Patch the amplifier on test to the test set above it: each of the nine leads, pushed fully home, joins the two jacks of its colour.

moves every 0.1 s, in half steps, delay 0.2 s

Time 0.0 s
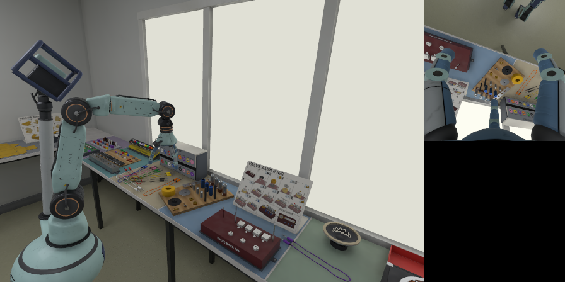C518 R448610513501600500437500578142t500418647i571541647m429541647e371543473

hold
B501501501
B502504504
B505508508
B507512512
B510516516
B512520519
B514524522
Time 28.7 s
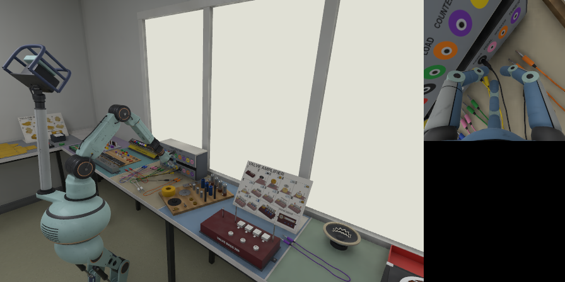C518 R429682661546581537456557430024t500480646i517510647m483510647e362567596

R500506456506502508500
R500508468506502502500e506494486
R496510464506504502500
R504506468506504502500
R502534462506504504500
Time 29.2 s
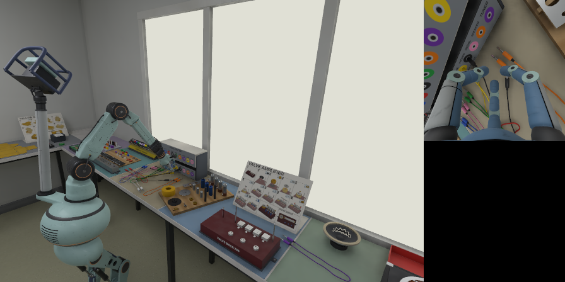C518 R429680649540582542450558436024t500480646i517510647m483510647e362562589

R498526462508504502500
R498534466508504498500
R500534484
R502526496502502498500
R500514498
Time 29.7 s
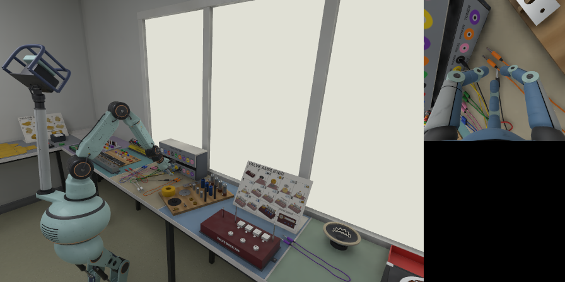C518 R429689641541579545447561441024t500480646i517510647m483510647e367565588

R500506498
hold
hold
hold
hold
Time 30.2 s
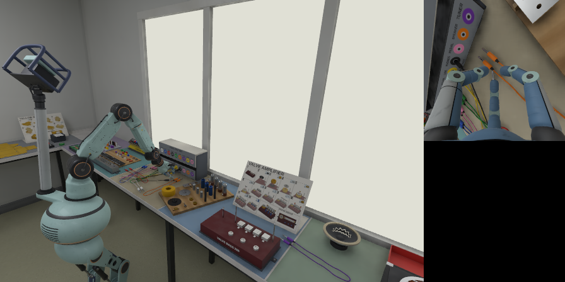C518 R429692641541579545447561441024t500480646i517510647m483510647e368566589

hold
R506508506
R514518512500498500500
R524532522
R530540526
R528542524
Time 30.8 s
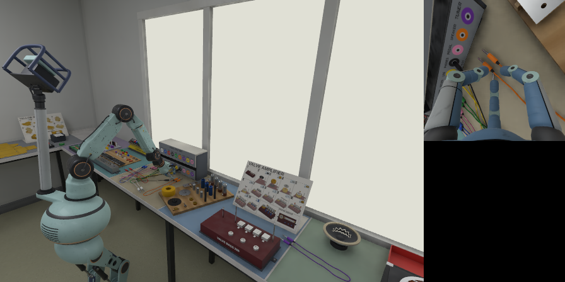C518 R432695643541579546448561441024t500480646i517510647m483510647e372570591

R520538518
R512532510
R506526504
R502522502
R500518502
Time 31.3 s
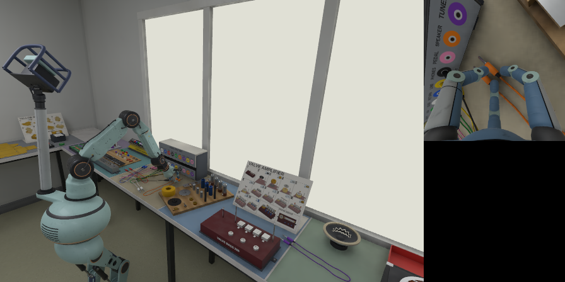C518 R437705647541579545448561441024t500480646i517510647m483510647e378579596

R500512500
R500512500
R500510500500500500500m499503501
hold
Ri502505502m499505502
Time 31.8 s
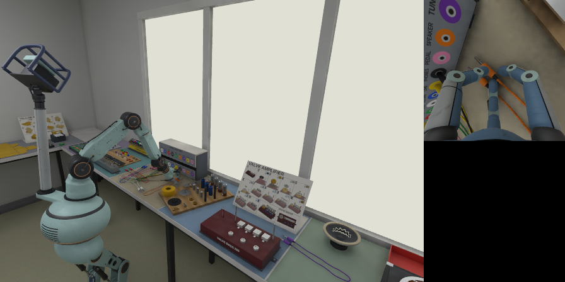C518 R437707647541579546448562441021t500480646i516507645m484506645e378581597

Ri502506502m499506502
Rt500495500i489497500m511497500
Ri479491490m521491490
R502508502m519492490
Rt500499500i488497493m512496493
Ri489500495m511500495
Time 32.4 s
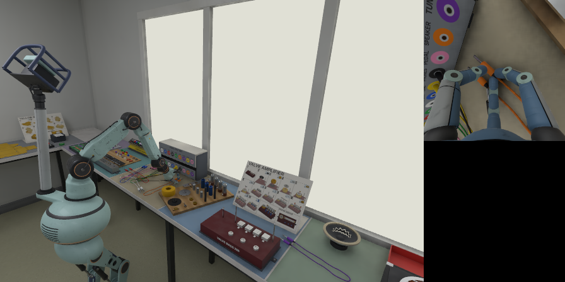C518 R438708648541579546448561441012t500475646i509500643m491500643e379582597

Ri489501496
Rm511500495
hold
hold
hold
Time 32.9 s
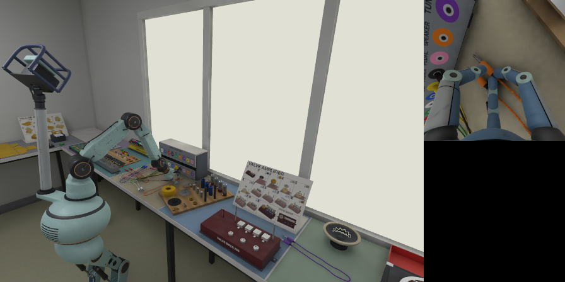C518 R437708648541579546448561441012t500475646i509502644m491501643e379582597

R500496500
R500492500
R500480500502500500500
R500468500504500500500
R502452500506500500500
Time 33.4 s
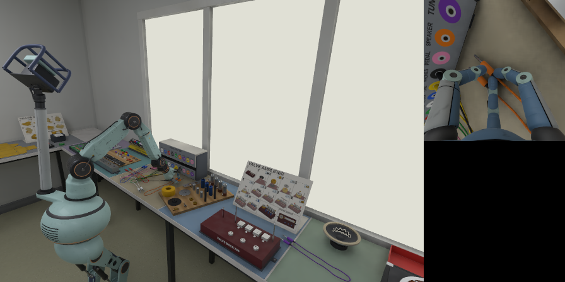C518 R437706648541579546448562441012t500475646i509502644m492501643e378580596

R508444504508500498500
R514452508510498500500
R520472512508498502500
R520498514506498504500
R516518512504500504500
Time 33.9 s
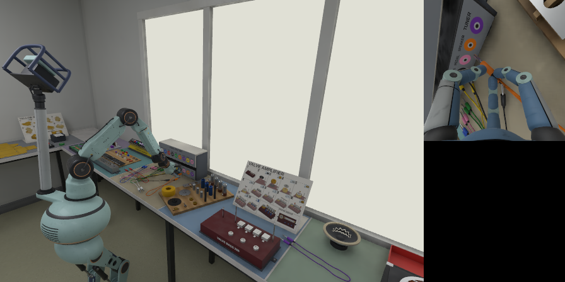C518 R440694649541575552448566445012t500475646i509502644m492501643e376574592

R512522508504500504500
R506514506
R502508502
hold
hold
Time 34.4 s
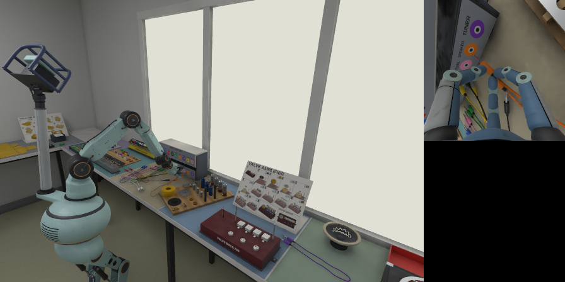C518 R443698651538575554447566447012t500475646i509502644m492501643e379578593

hold
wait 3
R504500504500500504500
R508498508502500506500
R512498510502500508500
R514498514502500508500
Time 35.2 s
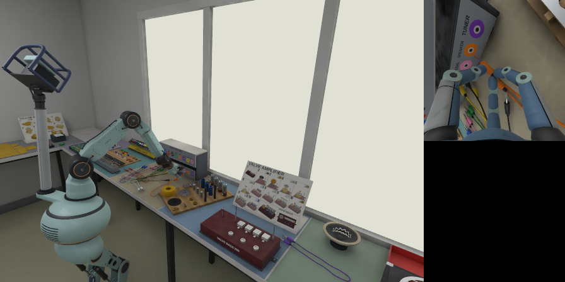C518 R444698653536576555445565447012t500475646i509502644m492501643e380579593

R514500514
R512500512500500502500
R508500510
R506500506
hold
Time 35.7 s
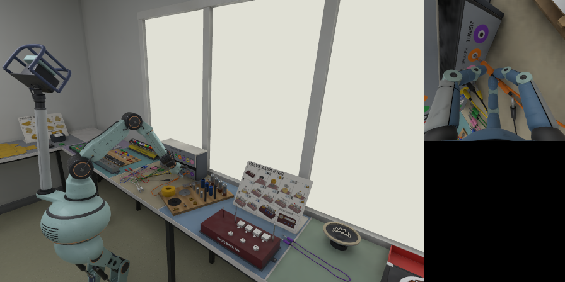C518 R447698656534577555443563447012t500475646i509502644m492501643e381581594

hold
hold
R506498508
R514494516
R516496520
R518498522
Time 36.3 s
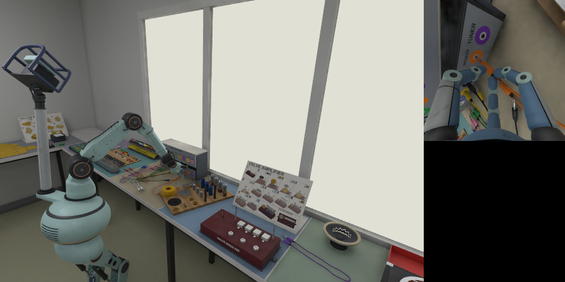C518 R448697657534577555443563447012t500475646i509503644m491502644e382582594

R518500522
R520498524
R524498528
R524498532
R516498520
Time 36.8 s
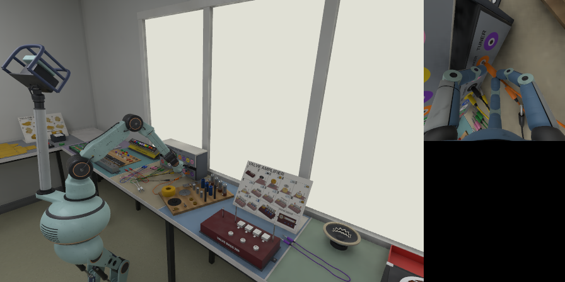C518 R451696661533577555443563447015t500475646i508508645m492507644e383585595

R512502516
R500508502
R490514492
R490512490
R494506494i489498495m510498495
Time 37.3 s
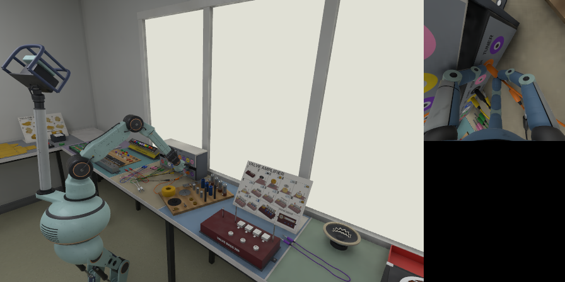C518 R452697661533577555443563447015t500475646i509507645m492507644e383584595

Ri490502496m510501496
R498502498
Rm509502496
hold
Rt500505500i509508502m490509503
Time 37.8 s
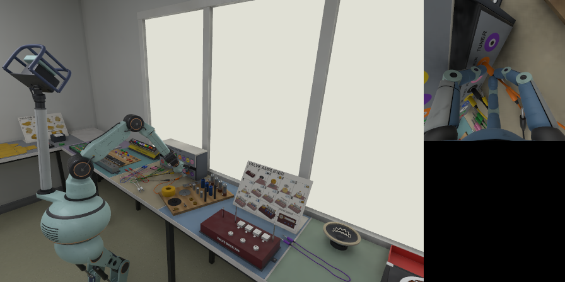C518 R451698661534576555443563448012t500475646i509502644m492502643e383584595

Ri511510503m488511504
Ri512510503m487512504
R500496500i506504501m494504502
R498492498i501500500m500499500
R492482494i498498500
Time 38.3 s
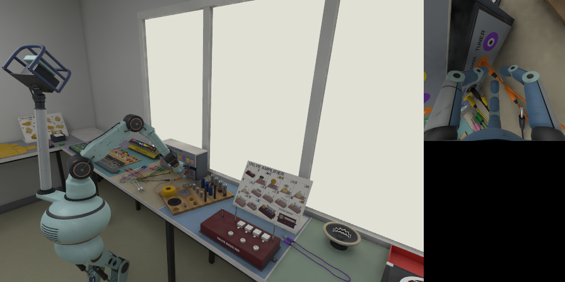C518 R451698660534576555443563447028t500480646i519512647m480513647e382584595

R486470492498502500500
R470458496496504502500
R452450506494506502500
R438456521492508500500m501500500
R430466531490508500500
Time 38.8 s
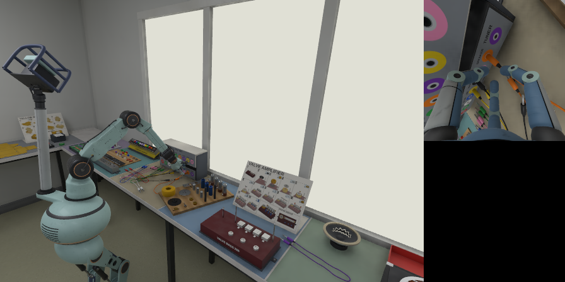C518 R444688660535578552441561448024t500480646i518510647m482510647e376575593

R422478539488510500500
R410496547490514496500
R404514549490514494500
R412530543492512492500
R426538537496508492500
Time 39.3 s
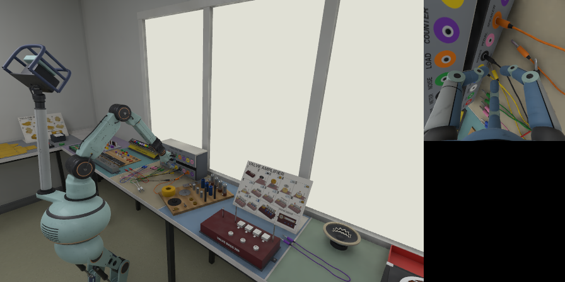C518 R420685671543581540437558449024t500480646i517510647m483510647e360569600

R448530526500506494500
R468518516502504496500
R482512508
hold
R498502500500500500500
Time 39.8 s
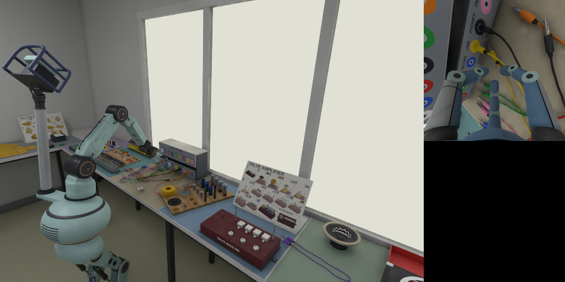C518 R409691676548579538437561452024t500480646i517510647m483510647e354573607

R500500500
hold
hold
hold
R506508508500502498500
R512518516500504498500
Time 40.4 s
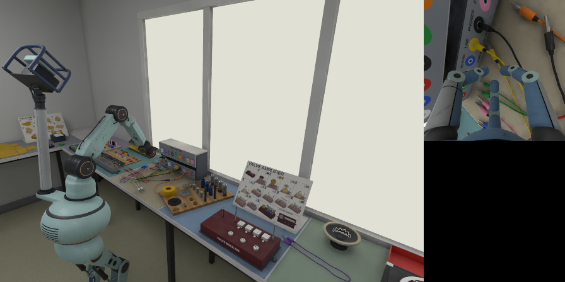C518 R409692677548579538437561452024t500480646i517510647m483510647e354573607

R522530526500504500500
R528538534500506500500
R526542532500506500500
R522538524500504500500
R516530512
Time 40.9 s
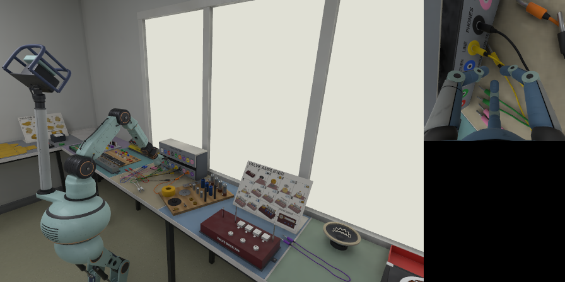C518 R414699683550579535436561454024t500480646i517510647m483510647e358583614

R508528506
R504526502
R502522502
R502516500i502505501
R500514500i502506501
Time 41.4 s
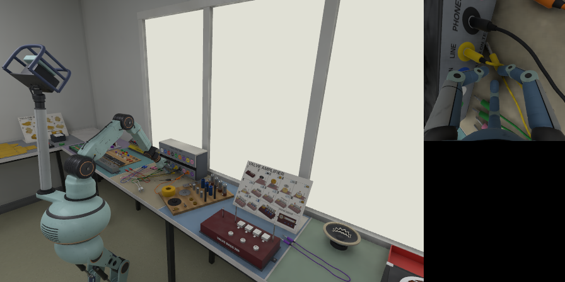C518 R417706685551579535435562455021t500480646i516506646m484509646e360589617

Ri502507502
Ri503508503m498504502
Ri503509503m497505502
R502508498500502500500i503509503m497506503
Ri503510503
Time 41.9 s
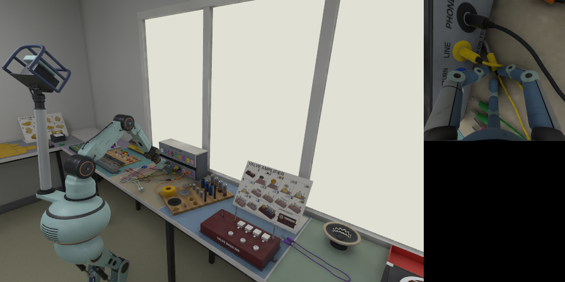C518 R417707685551579535436562455020t500480646i516506645m484507645e360589617

Ri504511503m497507503
R500510500t500497500i501507502m500504502
Rt500495500i479490490m521490490
hold
Ri483492491
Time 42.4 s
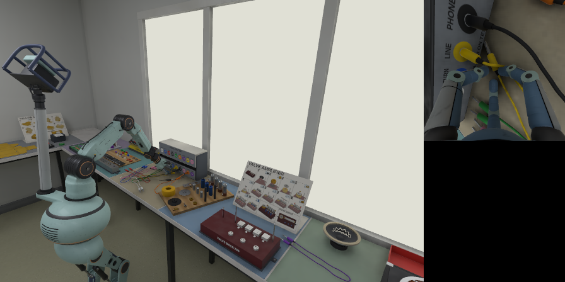C518 R417707685551579535435562455017t500478646i512505644m487506645e360589618

hold
hold
hold
hold
hold
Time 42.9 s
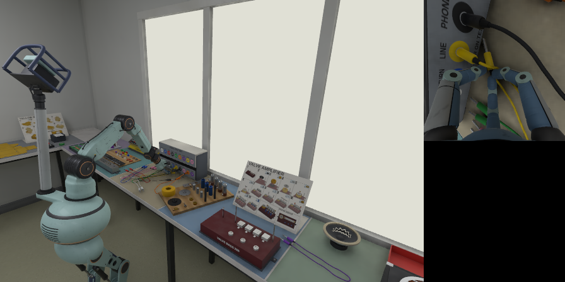C518 R417708685551579534435562456010t500475646i507499642m492500642e360590618

hold
hold
hold
hold
hold
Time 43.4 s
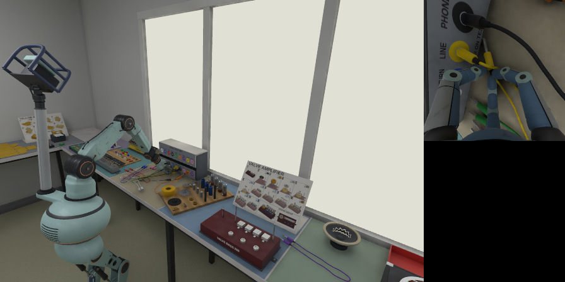C518 R417708685551579534435562456010t500475646i507499642m492499642e360590618

hold
hold
hold
hold
hold
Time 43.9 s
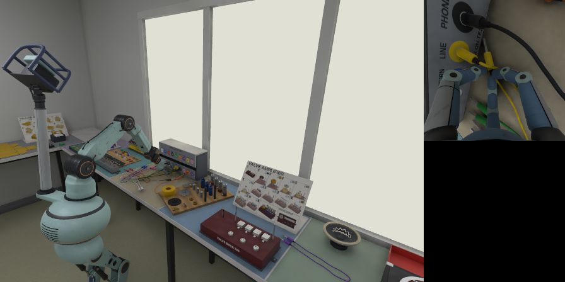C518 R417708685551579534435562456010t500475646i507499642m492499642e360590618

hold
hold
hold
hold
hold
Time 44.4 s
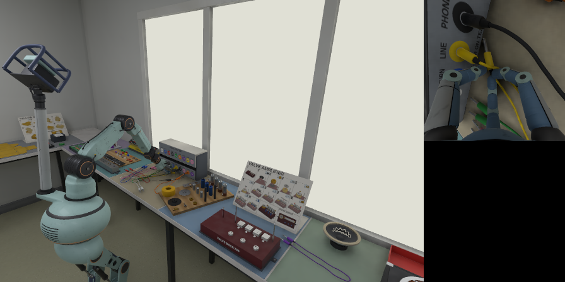C518 R417708685551579534435562456010t500475646i507499642m492499642e360590618

hold
hold
hold
hold
hold
hold
